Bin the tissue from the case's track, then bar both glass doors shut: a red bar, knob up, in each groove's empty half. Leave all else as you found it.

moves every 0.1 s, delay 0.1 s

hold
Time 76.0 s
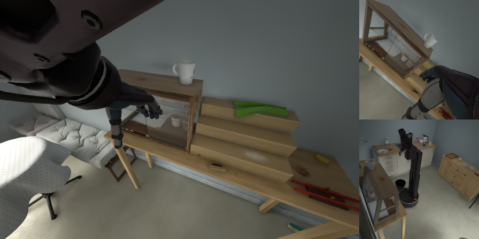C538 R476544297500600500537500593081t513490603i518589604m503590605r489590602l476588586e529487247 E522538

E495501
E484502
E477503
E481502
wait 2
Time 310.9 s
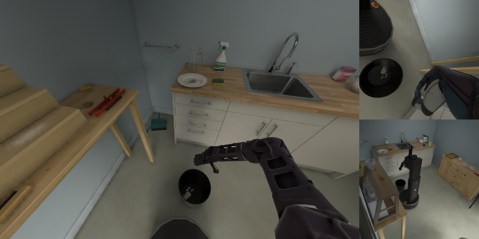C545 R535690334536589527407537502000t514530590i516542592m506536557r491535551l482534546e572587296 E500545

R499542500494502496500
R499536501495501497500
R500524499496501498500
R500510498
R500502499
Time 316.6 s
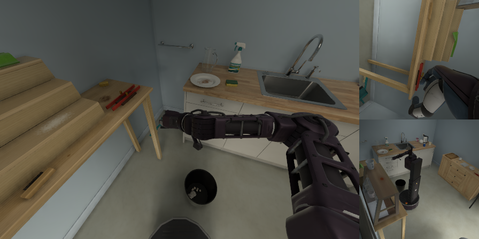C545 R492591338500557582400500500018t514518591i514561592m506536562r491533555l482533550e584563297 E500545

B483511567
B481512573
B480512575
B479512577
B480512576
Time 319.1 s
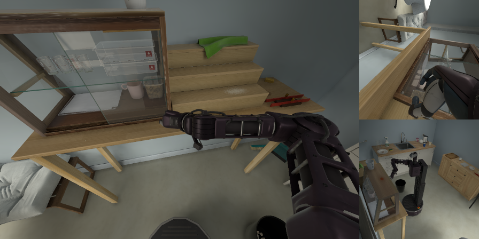C545 R493591338500557582400500500018t514518591i514561592m506536562r491533555l482533550e586563295 E500545

B494521571
B494520567
B495518559
B496515550
B497512541
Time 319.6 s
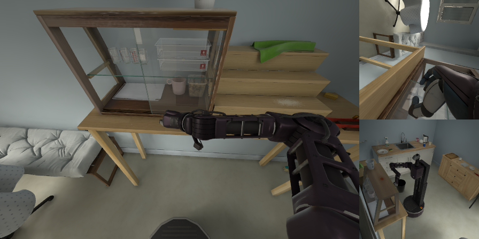C545 R493591338500557582400500500018t514518591i514561592m506536562r491533555l482533550e585563296 E500545

B498509530
B499505518
B500502507
hold
hold
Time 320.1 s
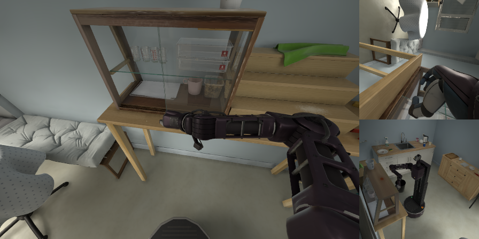C545 R493591338500557582400500500018t514518591i514561592m506536562r491533555l482533550e582563298 E500545

hold
hold
Ri500501500
Rt513507502i500509503m499500507r500500502
Rt533523499i501530505m498511529r500501517l500499506
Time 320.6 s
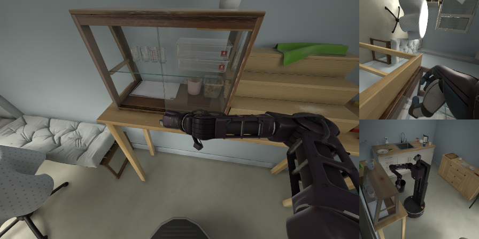C545 R493591338500557582400500500018t514518591i514561592m506536563r491533556l482533550e582563298 E500545

Rt541539489i503545499m497549542r497527542l496507526
Rt529550477i507544490m499586519r494571536l488537537
Rt504550470i507530485m500577497r494585508l482565518
Rt492534479i506513491r497562485l485559499
Rt490517489l494532488
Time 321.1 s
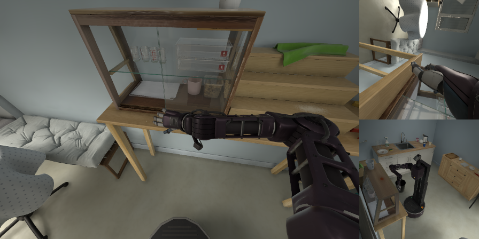C545 R493591338500557582400500500029t558577568i520616585m503619595r485608594l467580587e582563298 E500545

Rt494504499i502497503m500492505r500503496l501508494
Rt495494509i501488511m500450515r501474515l502495503
Rt490487514i502483513m501416492r504429509l508462510
Rt483483514i502482512m501424457r506416474l514436490
Rt483487509m502459453r505443451l513444467
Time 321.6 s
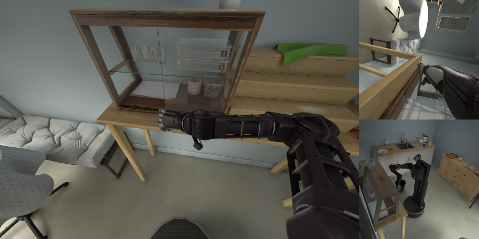C545 R493591338500557582400500500000t543577574i524605595m503555598r488569601l470574587e582563298 E500545

Rt488492503i500493504r502480458l511473460
Rt495498499i499494503m500500492l505496478
Rt499498500m500500495r500500495l501500494
R503500501t500498501m500501496r500501497l500500497
R519499508502499503500i500499500m500501497l500501498
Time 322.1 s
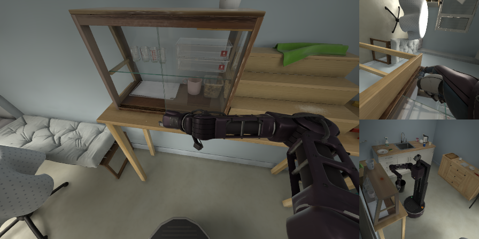C545 R493591338500557582400500500000t528568578i524593602m505533556r491531551l482531548e582563298 E500545

R535498515504499505500l500500498
R545498519504499507500t499499500l500500499
R546498520504499507500
R545498520504499507500
R544498520505499507500
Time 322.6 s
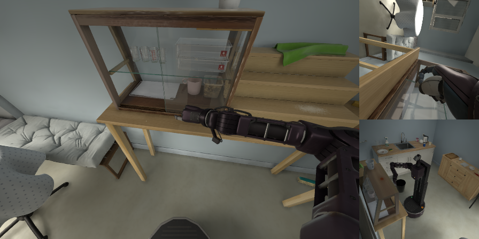C545 R511590347493552585401490498000t527566579i524592602m505534554r491532550l481531546e596563285 E500545

R545498520505499507500
R545499520504499507500
R545498521504499507500
R541498519504499506500
R526498511
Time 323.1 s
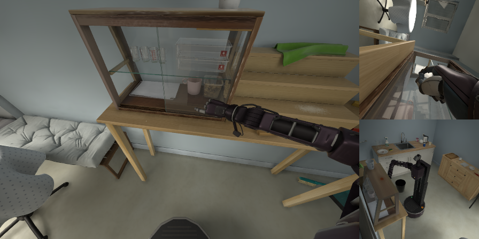C545 R534589357486544589403478495000t527565579i524592602m505534554r491532550l481531546e606559273 E500545

R509499504501500501500
hold
hold
hold
hold
R495500506
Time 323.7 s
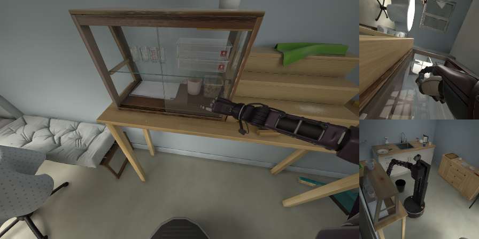C545 R539589359485542589403476495000t527565579i524592602m505534554r491532550l481531546e607556271 E500545

R491500512
R493499515
R497499513
R498499509
R497500507
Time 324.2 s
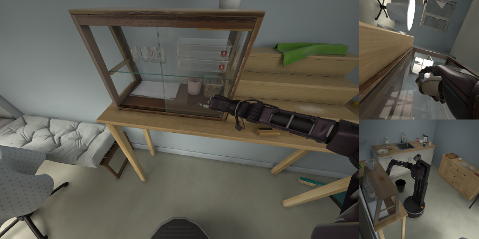C545 R537589365484542589403477494000t527565579i524592602m505534554r491532549l481531546e604555276 E500545

R493500508
R489501508
R485502508
R482502508l501501500
R478502508r501501501
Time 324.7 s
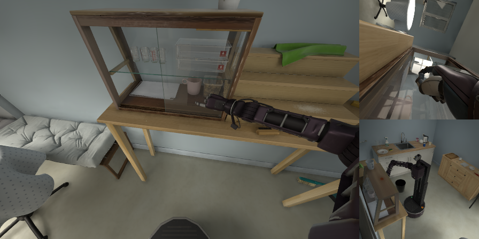C545 R533588367484541590403476494000t527565579i524592602m505534554r491531549l481531545e602558280 E500545

R475502509i500500501
R472503509l500500501
R471503510
R470503510i500501500
R471502510i500501500r499500501
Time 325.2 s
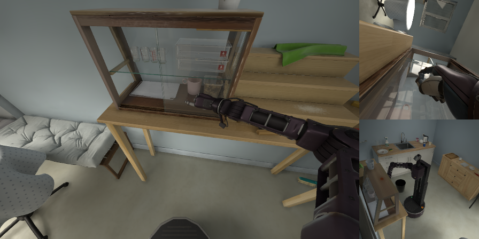C545 R520588368484541590403476494000t527565579i524593602m505534554r492532549l482532546e597564285 E500545

R471502510i500499500
R470502510i500501499r499500502
R471502510i500500499
R472502509i500501499l500499501
R477502504i500499500
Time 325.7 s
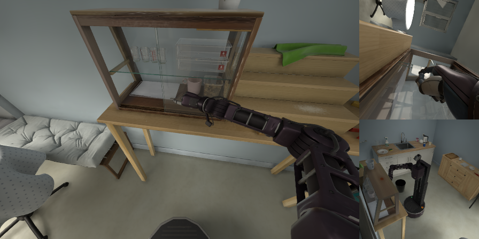C545 R506588371484541590403476494000t527565579i524593602m505534554r491531550l482532546e588570293 E500545

R483502498
R495501489
R508500482r500500499l500500499
R529499482
R545499486l500501499
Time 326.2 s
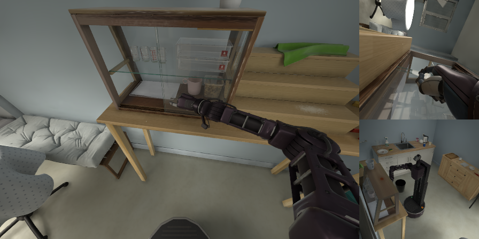C545 R504589366485542589403476495000t527565579i524593602m505534554r491532550l482531546e587573292 E500545

R553499490
R554500491
R554500490
R551499490
R534499494
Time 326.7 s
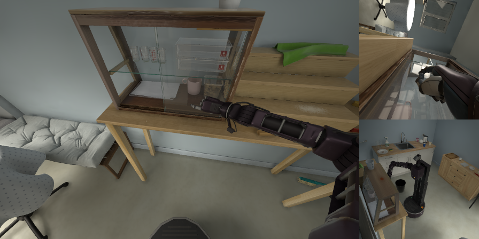C545 R531589361485542589403476494000t527565579i524593602m505534554r491532550l482532546e603563277 E500545

hold
R500501500
hold
hold
R499499506
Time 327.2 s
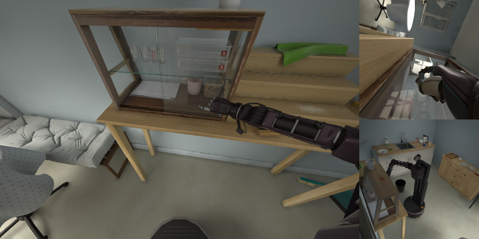C545 R537589360485543589403476495000t527565579i524593602m505534554r491532550l482532546e606557273 E500545

R499499512
R499499514
R499499512
R498500509
R495500508
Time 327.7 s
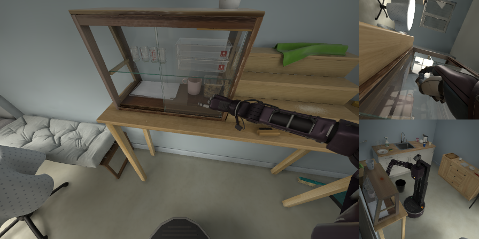C545 R537589365484542589403477494000t527565579i524593602m505534554r491532549l482532545e604555277 E500545

R491501509
R488502509r501500500
R484502509
R481502509r501501501l500499501
R477502510
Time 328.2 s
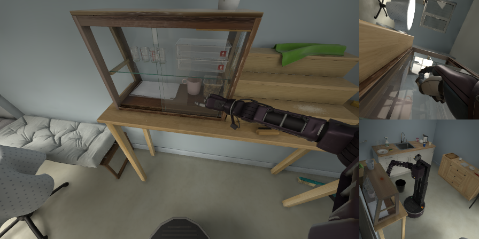C545 R532588367484541590403477494000t527565579i525593602m505534554r492531548l482532545e602558280 E500545

R474502510r500501502
R472502510l500500501
R471502510
R470502511r499501503
R470502511
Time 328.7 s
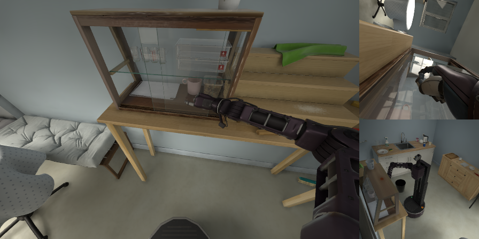C545 R520588369484541590403476494000t527565579i525593602m505534554r492531548l482531546e597564286 E500545

R471502511l500501500
R471502511
R471502511
R472502510
R478502504
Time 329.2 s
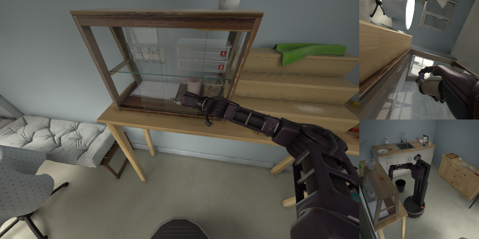C545 R506588371484541590403476494000t527565579i525593602m505534554r491532549l482532546e588570293 E500545

R486502497
R497502489r501500501
R510500482r501500500l500500499
R529499482r500500499
R545499486
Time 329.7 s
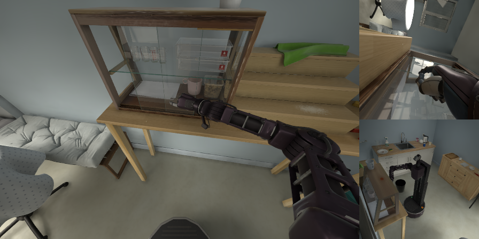C545 R504589366485542589403477495000t527565579i525593602m505534554r492532551l482532546e587573292 E500545

R553499490
R555500491
R554500490
R550499491
R532499494
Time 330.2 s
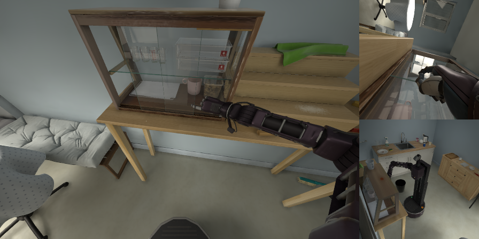C545 R531589361485542589403476494000t527565579i525593602m505534554r492532550l481532545e603563277 E500545

R512500497
hold
hold
hold
hold
R501499509
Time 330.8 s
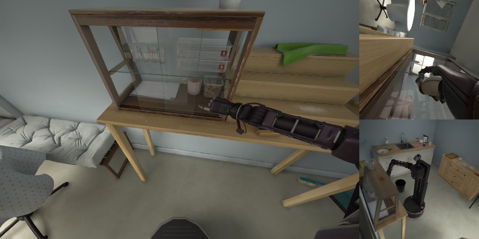C545 R537589360485543589403476495000t527565579i525593602m505534554r492532550l481532545e606557273 E500545

R502499518
R502500520
R500500515
R499499510
R497499507
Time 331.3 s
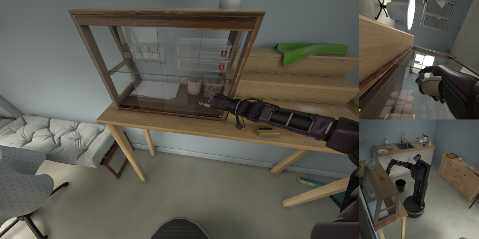C545 R538589367484543589403476494000t527565579i525593602m505534554r492532550l481532545e603554277 E500545

R493500508r500499500
R489501508l500499501
R485502508
R482502509
R478502509
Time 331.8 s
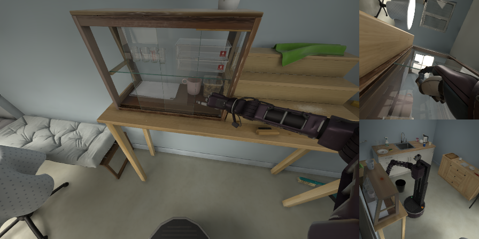C545 R535588369484541590403476494000t527565579i525593602m505534554r491531549l482531546e601556281 E500545

R474502509r501501501
R470502510
R467503510i499503499r500502501l500501501
R467502511
R468502510i499504499
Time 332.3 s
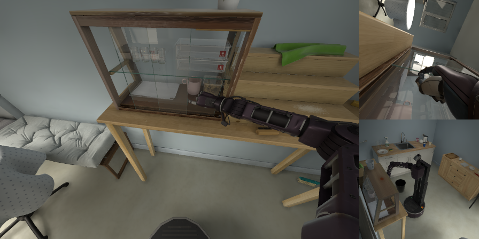C545 R523588371484541590403476494000t527565579i524589603m505534554r492531549l482531546e596561287 E500545

R469502510
R471502508i500505499l501500500
R480502498i500506498r500500501
R491502487
R507501480499506500500i500505498l500500499
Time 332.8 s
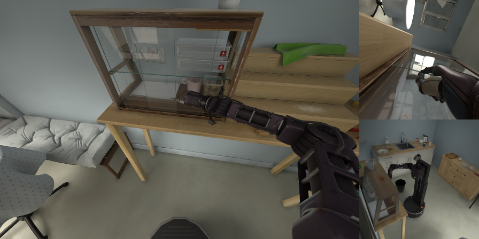C545 R510589372484542589403477494000t527565579i523590603m505534554r492533550l482532546e589568292 E500545

R521499477500512500500i501505498r500499500
R532499478500517500500i501501499r500499499
R537499480500519500500i501498500
R538499483501520500500i500498501
R537500483501520500500
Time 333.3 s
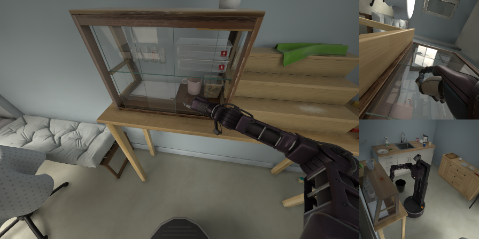C545 R522589362503543590404476514000t527565579i524594601m505534554r492531549l482532546e596578281 E500545

R537500483500520500500
R534499483500519499500i500499500
R522499489500513499500
hold
hold
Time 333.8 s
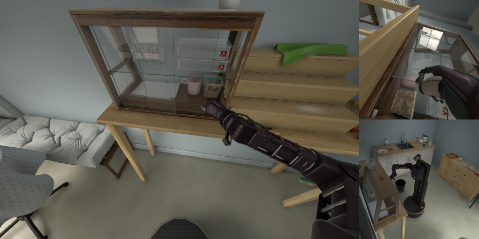C545 R540589354530542585413476543000t527565579i524592602m505534554r492531549l482532545e602582271 E500545

R499500500
hold
R507500499500501500500
R520500499500503500500
R525499504500503500500
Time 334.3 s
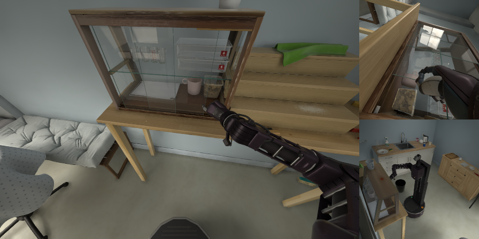C545 R541589354532543585413476544000t527565579i524592602m505534554r492531549l482532545e603581270 E500545

R516499512
R503500516
R491500513
R483499508
R480499504
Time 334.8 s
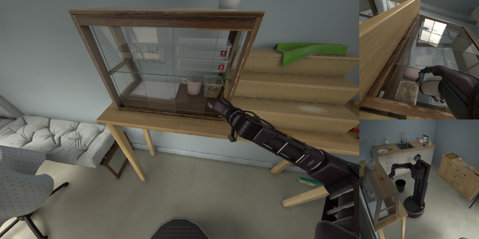C545 R547589359534543584415476546000t527565579i524592602m505534554r492531549l482532545e603580269 E500545

R477500504500498500500
R470500506500495500500
R465500508500493500500i501505499
R464500509500493500500i502506498
R465500509500492500500
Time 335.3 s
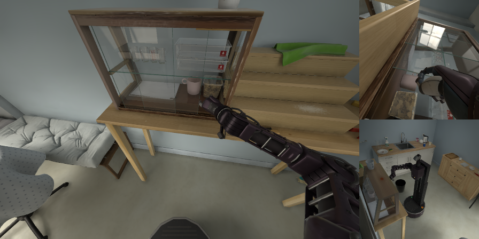C545 R535589362529543586412476542000t527565579i523587604m505534554r492531549l482532545e596584278 E500545

R465500509500492500500i502509497
R465500509500492500500i502508497
R465500509501493500500i502508497e482498518
R465499508501493500500i501507497e482497517
R465499508500492500500i501508496e481498516
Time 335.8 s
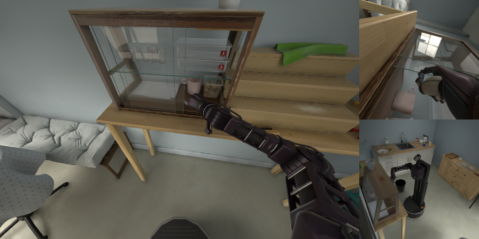C545 R518589367518542589408476530000t527565579i524590603m505534554r492531549l482532545e587585286 E500545

R468499507500493500500i501509496
R473500505500495500500
R478499503i501508497
R480499502i501508497
R482499501i501509496
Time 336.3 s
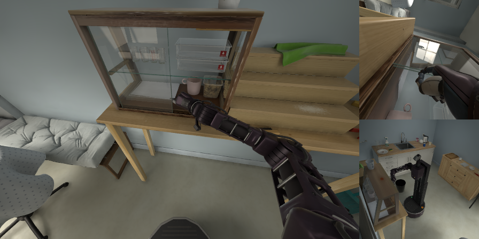C545 R504589371510542590405476522000t527565579i524590602m505534554r492531549l482532545e578585293 E500545

R483499501i501510496
R486499501
Ri502513495
Ri502519492
Ri502521491
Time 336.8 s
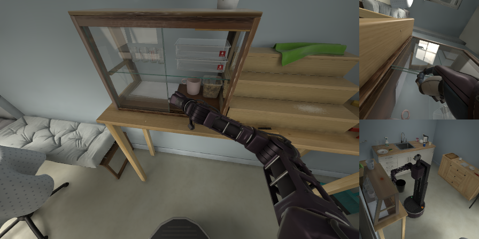C545 R499589372509542590405476521000t527565579i523583605m505534554r492531549l482532545e573586296 E500545

Ri503522491
R495501501
R502501495i503523490
R510501486i503524489
R513500471i504523489
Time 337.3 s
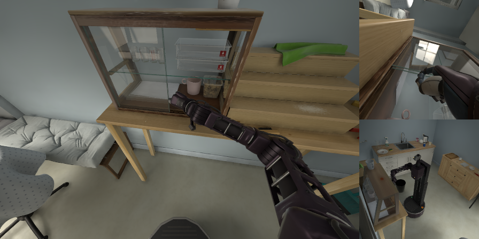C545 R501589370509542590405476521000t527565579i523589603m505534554r492531549l482532545e574586295 E500545

R510498457500499500500i504517491
R503498452498497497500i503509495
R495501458495494493500i499493504
R486503464492491490500i499488507
R481503466490489489500i498488506
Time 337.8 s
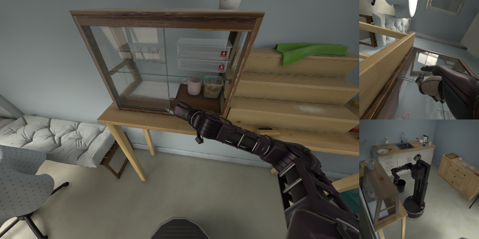C545 R502590351507546589403483516000t527565579i526603597m505534554r492531549l482532545e583586289 E500545

R478503466490488488500i499492504e495476515
R480502469490488489500i499495502e493479514
R487501479493492492500e494486510
Re497495504
hold
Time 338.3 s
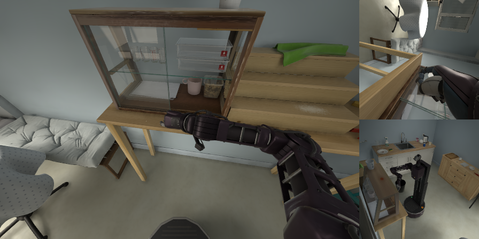C545 R494591338501557582400500501000t527565579i524592602m505534554r492531549l482532545e581577295 E500545

R499500500
hold
Rt500499502
Rt499487513i496499501m500500501r500500501
Rt495460526i493498502m500501504r500501502l500500501
Rt490437523i492497502m501500505l500500503
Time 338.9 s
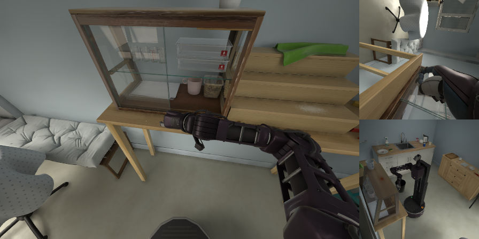C545 R494591338501558582400500501000t527563583i523592602m505534554r492531549l482532545e581577295 E500545

Rt488440511i493497501m501502506r500502505l500500502
Rt490459500m500502505r500501504l500501503
Rt494479496i497499500
Rr500501502
hold
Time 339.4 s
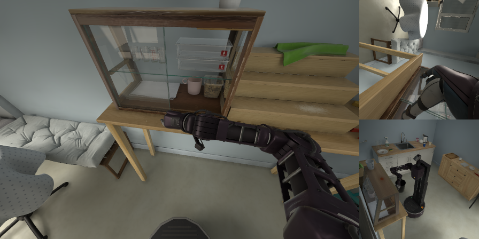C545 R494591338501558582400500501057t514493604i513589604m505536562r492533554l482532549e581577295 E500545

hold
hold
hold
hold
R521499495500498500500t500516502i500485502
R543499491500496500500t500518502i500483502
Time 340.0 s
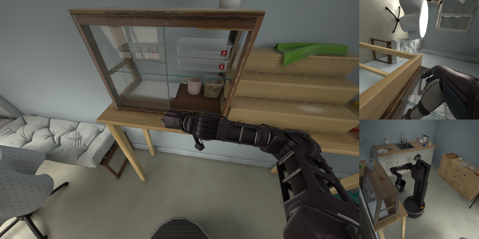C545 R494591337500558582400500500060t513490603i513589604m505536562r492534556l482533550e581577295 E500545

R558499489500495500500i500486501
R558500489500495500500t500511500i500490500
R556500489500495500500t500511500i500490500
R554500489500494500500t500506500i500490500
R554500489500494500500i500495500
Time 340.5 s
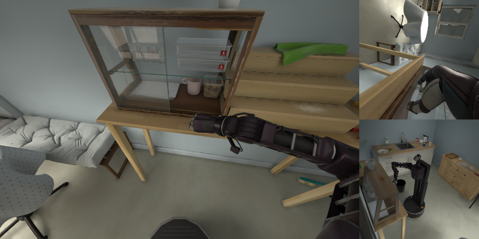C545 R522591332493558582400500492026t513512605i513566606m505536562r492534556l482533550e604569273 E500545

R554499488500495500500t500502500i500497500
R555499485500495500500t500503500
R554500483500495500500t500503499i500495499
R552500481500495500500i500499500
R551500479500494499500t500501500
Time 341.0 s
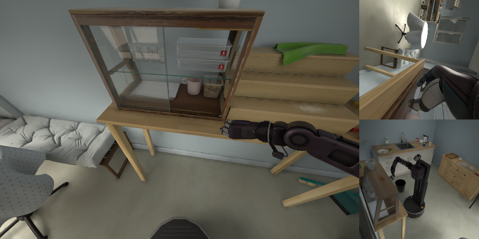C545 R550591325486557581402500483019t513516604i513560605m505536562r492534556l482533550e616557244 E500545

R549500476500494500500i500502500
R549500473500493500500
R548499471500493500500e497497463
R547500470500493500500
R547500470499494500500e496506472
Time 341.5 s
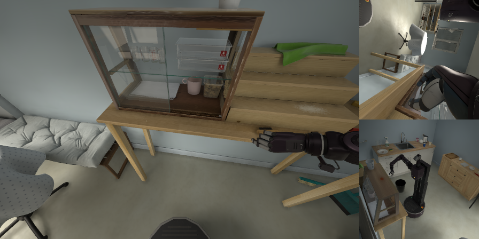C545 R575590311477557579404500473020t513517605i513562605m505536562r492534556l482533550e616551223 E500545

R544501472499494500500e496509479
R529501481e498510488
Re499506496
R500501500499499499500
hold
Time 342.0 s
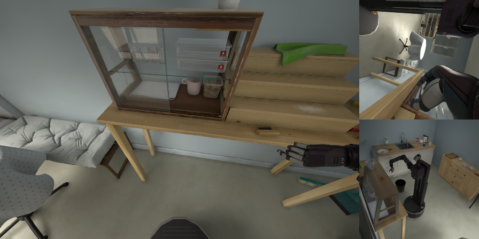C545 R590591302472556578406500467020t513517605i513562605m505536562r492534556l482533550e614555213 E500545

hold
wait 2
R499500501
R499500502
hold
hold
